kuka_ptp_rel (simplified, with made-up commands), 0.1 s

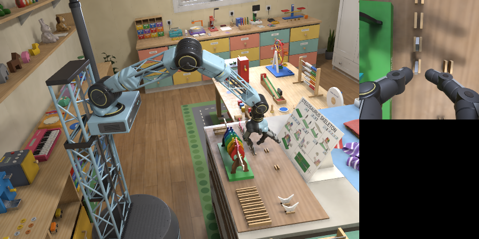R joints 15 64 23 81 -14 41 -2, 824 53 91, -4 21 -98, 99 15 -1, 19, tips 0 -22 176, 30 119 162, 0 20 178, -30 124 157. Torso joints 619. Camera 611 -1371 1071, -12 87 -48, 99 7 -12

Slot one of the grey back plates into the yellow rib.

PTP_REL {A1 0.33, A2 0.78, A3 0.55, A4 -0.25, A5 -1.10, A6 -0.28, A7 0.59}
GRIP(19.5)
